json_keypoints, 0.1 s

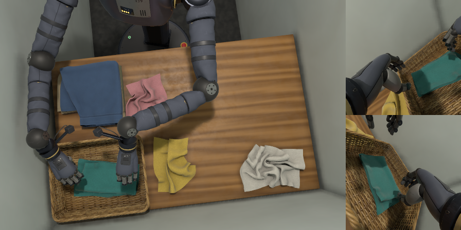R 765 -145 137, 28 8 -96, 68 69 25, 27, tips 16 29 123, 21 71 125, 4 72 125, -13 73 121, -28 75 109. L 724 52 192, 32 -4 -95, -95 -8 -31, 50, tips 14 -14 124, 21 -79 125, 4 -79 125, -13 -80 122, -28 -81 109. Base. Camera 579 216 1169, -9 -1 -100, -15 99 0
{"right": {"points": [731.4, -154.2, 251.7, 749.2, -161.5, 130.9, 781.3, -129.0, 143.0], "thumb": [15.6, 29.4, 123.1], "index": [21.2, 70.9, 124.7], "middle": [4.0, 72.4, 124.8], "ring": [-12.5, 73.4, 121.5], "little": [-27.6, 75.1, 109.1]}, "left": {"points": [686.5, 57.2, 305.5, 691.3, 49.0, 180.9, 757.5, 54.8, 202.7], "thumb": [14.4, -14.4, 124.1], "index": [20.8, -79.4, 125.2], "middle": [4.1, -79.4, 125.3], "ring": [-12.6, -80.0, 121.8], "little": [-27.7, -81.3, 109.4]}, "base": [0.0, 0.0, 0.000]}

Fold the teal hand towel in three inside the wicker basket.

{"right": {"points": [729.1, -154.9, 237.3, 748.3, -168.2, 116.7, 779.6, -127.4, 128.7], "thumb": [14.6, 23.4, 124.1], "index": [21.2, 69.9, 124.7], "middle": [4.0, 70.4, 124.8], "ring": [-12.5, 70.3, 121.5], "little": [-27.6, 73.7, 109.1]}, "left": {"points": [686.5, 57.4, 305.5, 691.3, 49.2, 180.9, 757.6, 55.1, 202.7], "thumb": [14.6, -14.2, 124.2], "index": [20.8, -79.6, 125.2], "middle": [4.1, -79.5, 125.3], "ring": [-12.6, -80.2, 121.9], "little": [-27.6, -81.5, 109.4]}, "base": [0.3, 0.0, 0.000]}
